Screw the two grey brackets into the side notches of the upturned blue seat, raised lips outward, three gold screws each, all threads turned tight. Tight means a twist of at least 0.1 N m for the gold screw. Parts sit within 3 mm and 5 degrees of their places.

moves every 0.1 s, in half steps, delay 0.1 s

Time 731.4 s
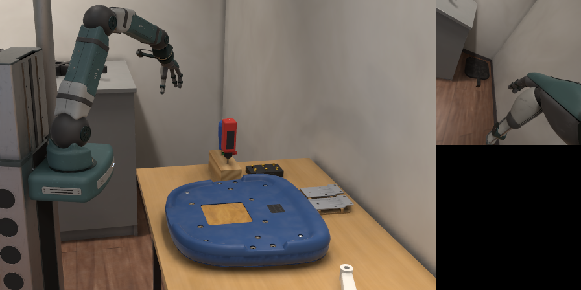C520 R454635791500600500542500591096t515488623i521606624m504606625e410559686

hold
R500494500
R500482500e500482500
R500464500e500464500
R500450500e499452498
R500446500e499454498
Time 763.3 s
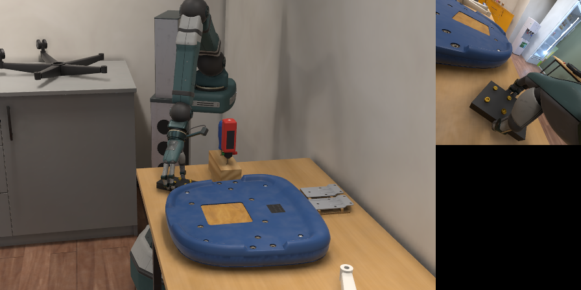C520 R468688684514599492457499410064t514507624i521586626m504587625e479558752

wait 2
R502500501t501514500i500491500m500495500
Rt499500500i500500501m500499500
Rt500498500i500502500m500502500
R500500500t500496500i500504500m500504500
Rt501491500i500510500m500510500
Ri500509500
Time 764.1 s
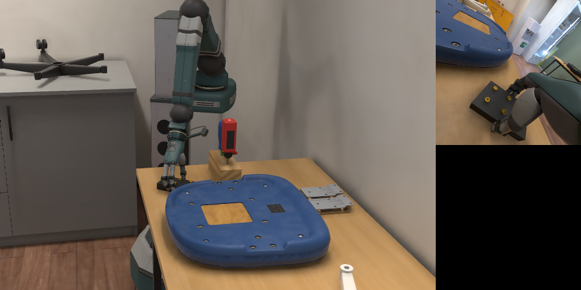C520 R468689684514599492457499410075t514501625i521592626m504592626e479558752

Rt501495500i500505500m500505500
Rt500499500
R500476500t500501500
R500432500
R500400500
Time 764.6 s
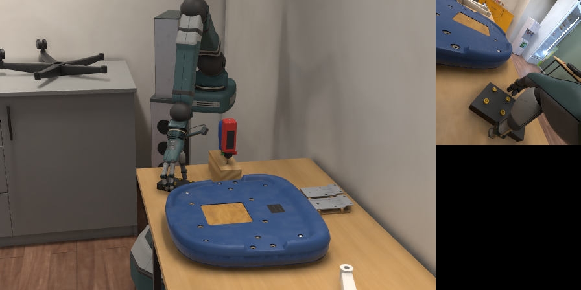C520 R468686684514599492457499410085t515497625i521597626m504597626e479557753

R499394502
R500408500i500500499
R502428501
R502452501
hold
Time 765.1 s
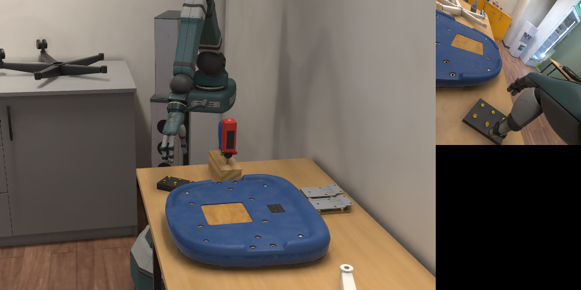C520 R468662685514599492457498410084t515497625i521596625m504597626e483542770

hold
hold
R501500498
hold
R500500500t500499500i499501500m500494499
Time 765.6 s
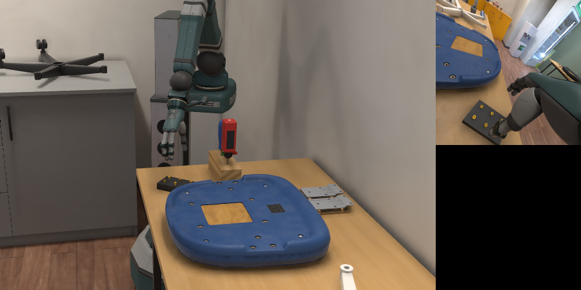C520 R468661684514599492457499410084t515497625i521597625m504597626e483542770

Rt500496500i497504500m500472491
Rt500493499i496507499m501457474
Rt500492499i495507499m502457455
hold
hold
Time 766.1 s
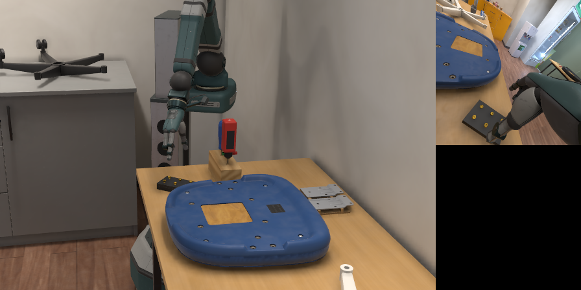C520 R468661684514599492457499410072t515488623i516605624m506545584e483542770

Rm501498493
Rm501500494
hold
hold
hold
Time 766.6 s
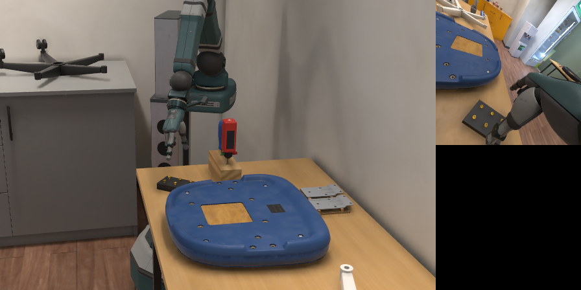C520 R468661684514599492457499410072t515488623i515605624m507544574e483542770

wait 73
R500456500t500509502i500490502
R500412500
R500386500t500508501i500492501
R503390499t500504500i500495500
R519398491500496500500t500503500
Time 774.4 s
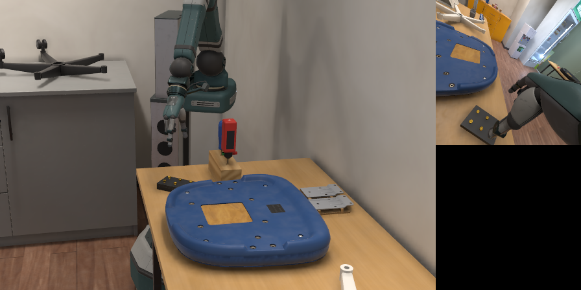C520 R468644684514599492457498410057t515497625i515595626m507544574e486535783

R540410485501492498500t500503500
R568440475501488498500t500506501i500494501
R590472465499484497500t500502500i500501500
R603492460499482497500t500506500i500492500m500500499
R606498461499482497500t501514500i501484500m500500497
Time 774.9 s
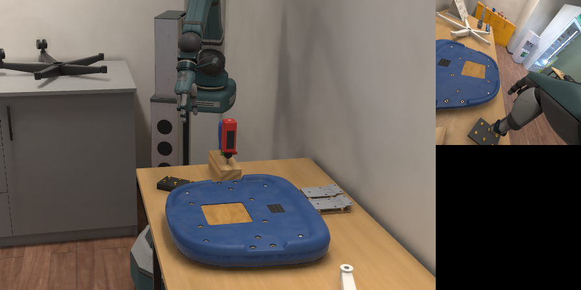C520 R483628679516599493466499406050t515502625i515591626m507544574e491533786

R609500465500482496500t500497500i500502500m500500501
R609500469498484495500t500494499i500509499
R612502475498484495500
R612500479497482497500
R614500484499482497500
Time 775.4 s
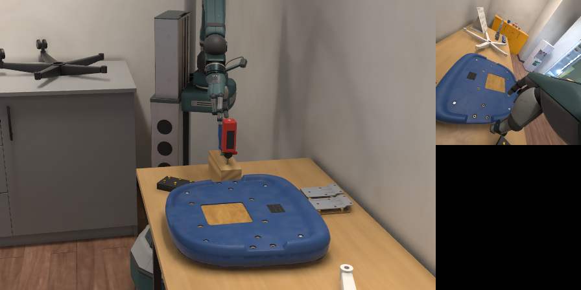C520 R510628671520598495481499402051t515502624i515592625m507544575e497536779

R614500489500484496500
R614500493500484496500
R613500495500484496500
R613500501500484496500
R613500506500484496500
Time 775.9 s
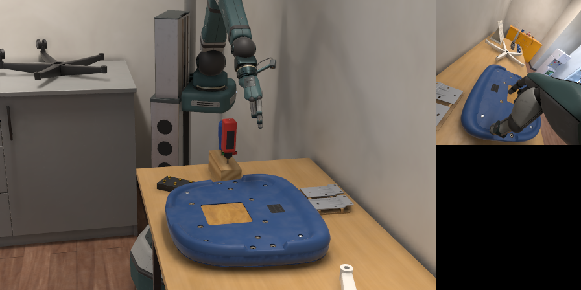C520 R538628668523597498496499400052t516501624i515592625m507544575e505539775

R613500510500484496500
R614500513500484496500
R613500517500484496500
R611500520500484496500
R609508521500486496500
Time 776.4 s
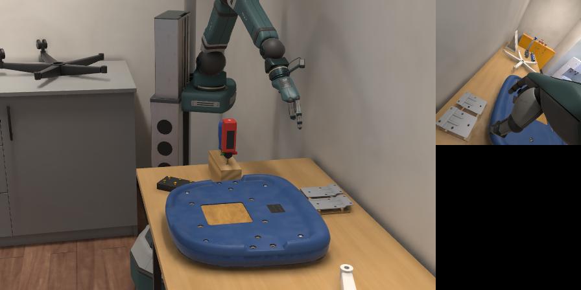C520 R563628671525597501509499400052t516501624i515592625m507544575e512542772

R602522521500486496500
R578554517499490497500
R550584511501494498500
R524602506
R510606502
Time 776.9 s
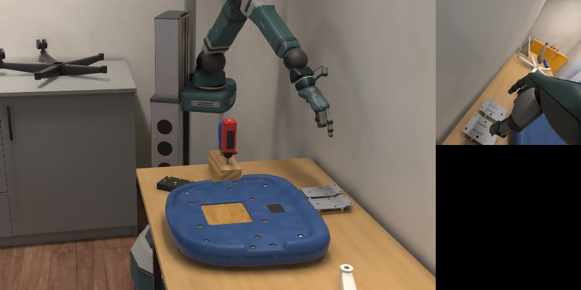C520 R586641675527596505519499402052t516501624i515592625m507544575e523550766

R501604503
R500598500
R500580500
R500560500
R499532502
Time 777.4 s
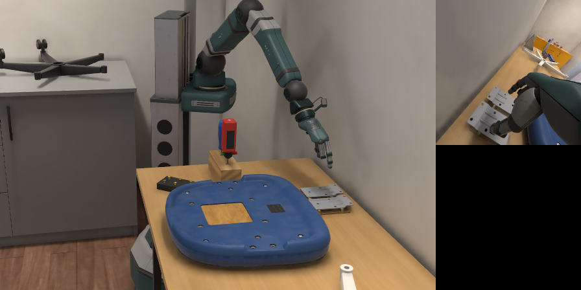C520 R586665675527596505519499402052t516501624i515592625m507544575e528560758

hold
hold
hold
hold
R498538499
R498574499
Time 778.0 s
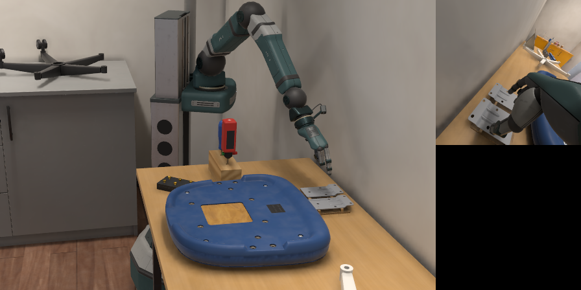C520 R586668675528596504519499402052t516501624i515592625m507544575e529562757

R499582502
R499558502
R499540502
R500534500
R501532498
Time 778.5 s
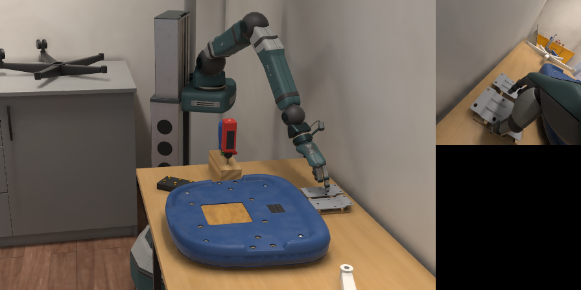C520 R586683675527596505519499402052t516501624i515592625m507544575e531569752

R500530500
R500518500
hold
hold
Rt500506500i500493500
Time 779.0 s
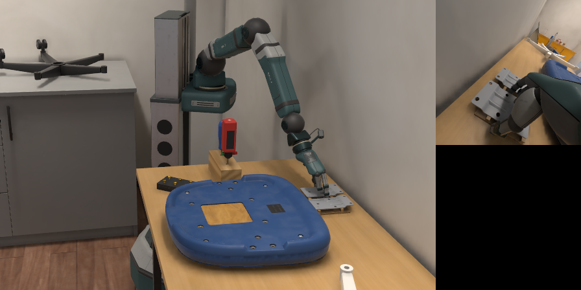C520 R586689675528596504519499402052t516501624i515592625m507544575e533573750

hold
Rt500506500i500498500
Ri500496501m500500499
Rt500508501i500491501m500500497
Rt500512500i500485500
Ri501486500m500500497
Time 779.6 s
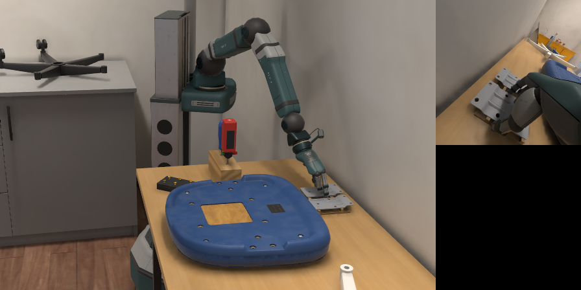C520 R586689675528596504519499402046t515505624i515588626m507544572e533573750

R500494500t501513500m500500497
R500486500m500500497
R500478500m500500497
R499474502
R500468500m500500497
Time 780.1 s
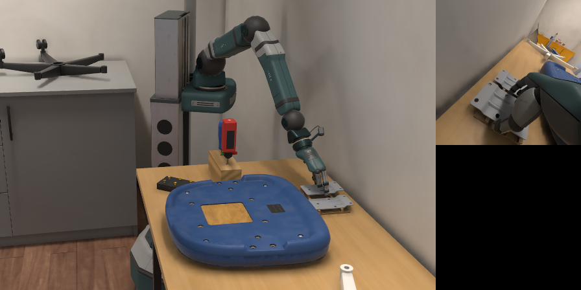C520 R586686675528596504519499402045t515505624i515587626m507544568e532572751

R500466500
R500476500m500500497
hold
R500498500m500500497
hold
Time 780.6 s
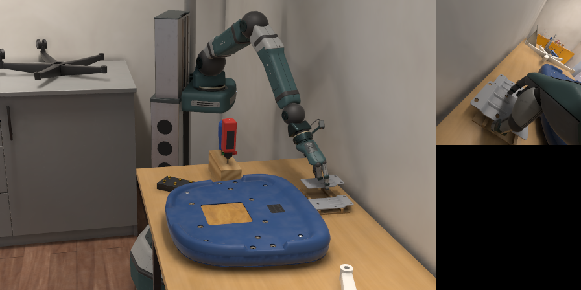C520 R586681675528596504519499402045t515505624i515587626m507544565e531568753

R499492502
R500454500
R500410500
R500382500
R499382502
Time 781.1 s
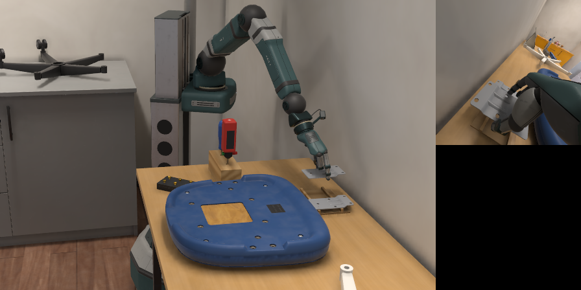C520 R586666675528596504519499402045t515505625i515587626m507544563e528560758

R500384500
R496386498
R478394490500504500500
R454408480500508500500
R427438468500514500500
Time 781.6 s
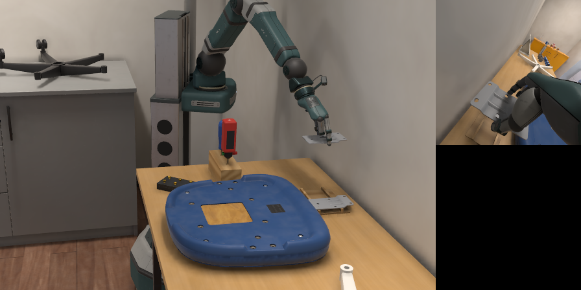C520 R581639673528596503516499401045t515505625i516587626m507544563e520548767

R407466459500518500500
R396484454500520500500
R393486455500520500500
R389488458500520500500
R388488462499520502500
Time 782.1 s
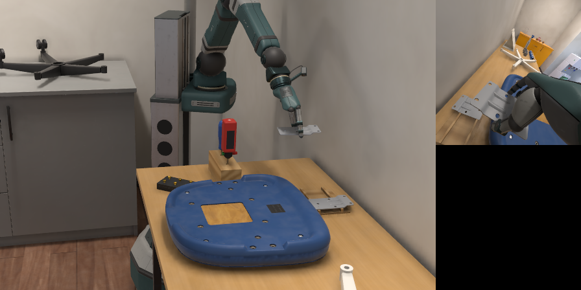C520 R556633663528596499499499400045t515505625i516587626m507544563e511545767

R388488466499520502500
R386486470500520500500
R385488474500520500500
R383488477500520500500
R384488482500520500500
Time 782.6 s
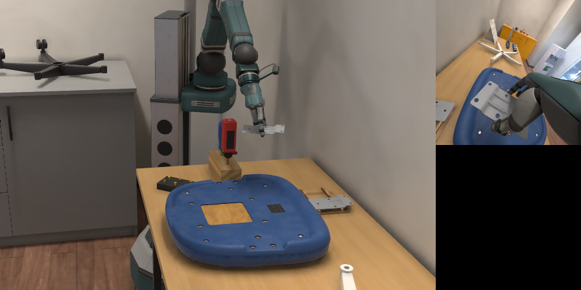C520 R528630655528596494481499402045t515505625i516587626m507544563e502544766

R384486486499520502500
R382486490499520502500
R381486494500520500500
R383488499502520501500
R383488503500520500500
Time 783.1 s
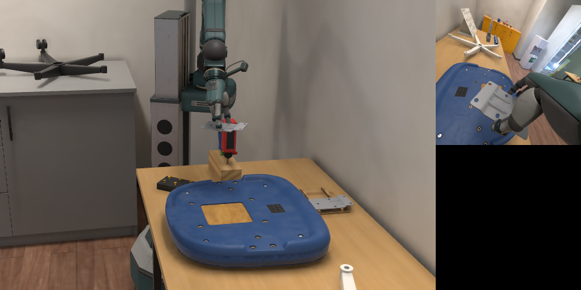C520 R499627652526596489464499407045t515505625i516587626m507544563e493543768

R381486507499520502500
R382486510499520502500
R388486512500520500500
R394488513500518500500
R410490511500514500500
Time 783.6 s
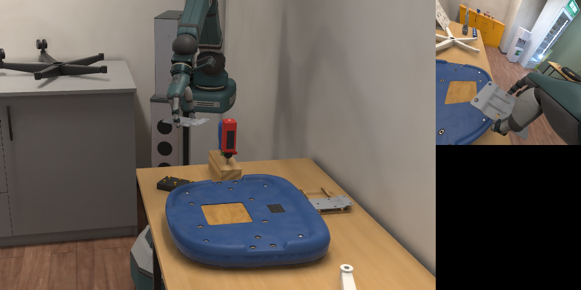C520 R471624654524596484448499414045t515505625i516587626m507544563e485542770

R433492508500510500500
R463496506500506500500
R483498504
hold
hold
